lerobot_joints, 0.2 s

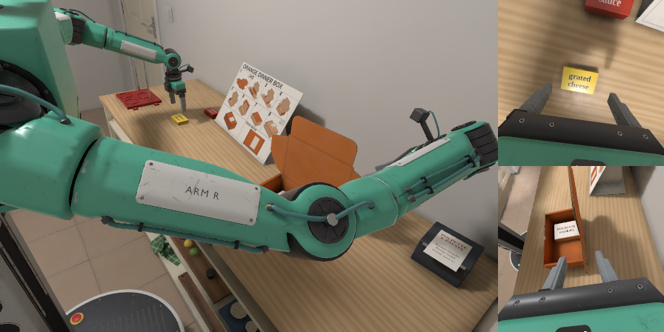R joints 69 24 -42 40 93 -105 -93, 750 -244 1061, -22 67 -71, 96 29 -1, 51. L joints 52 82 -73 83 86 -65 13, 495 659 905, 6 2 -100, 20 -98 -1, 99. Torso joints 734. Base. Camera 209 -625 1474, 38 73 -57, 90 -43 5
{"right_j1.pos": 69.0, "right_j2.pos": 23.9, "right_j3.pos": -41.8, "right_j4.pos": 39.9, "right_j5.pos": 92.9, "right_j6.pos": -104.5, "right_j7.pos": -92.8, "right_grip.pos": 46, "left_j1.pos": 51.8, "left_j2.pos": 81.6, "left_j3.pos": -72.9, "left_j4.pos": 83.4, "left_j5.pos": 85.6, "left_j6.pos": -65.3, "left_j7.pos": 13.5, "left_grip.pos": 90, "t1.pos": 734.0, "forward.pos": 0.0, "left.pos": 0.0, "turn_left.pos": 0.0}

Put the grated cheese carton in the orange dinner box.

{"right_j1.pos": 69.1, "right_j2.pos": 23.9, "right_j3.pos": -41.8, "right_j4.pos": 39.8, "right_j5.pos": 92.9, "right_j6.pos": -104.5, "right_j7.pos": -92.8, "right_grip.pos": 46, "left_j1.pos": 51.9, "left_j2.pos": 80.5, "left_j3.pos": -74.7, "left_j4.pos": 81.7, "left_j5.pos": 85.8, "left_j6.pos": -63.6, "left_j7.pos": 12.8, "left_grip.pos": 90, "t1.pos": 733.7, "forward.pos": 0.0, "left.pos": 0.0, "turn_left.pos": 0.0}
